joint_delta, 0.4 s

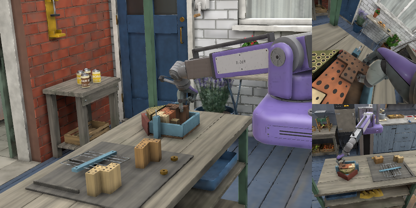R joints 32 77 149 -36 -57 77, 600 -439 86, 10 -2 -99, -4 -100 1, 27, tips 15 27 122, 24 69 123, 7 69 123, -8 29 64, -17 31 56. Torso joints 710. Base. Camera -125 1373 674, 41 -87 -28, -91 -42 -5

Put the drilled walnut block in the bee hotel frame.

R500494502498505505485t502527489i499487497m499485495r500500499l500500501
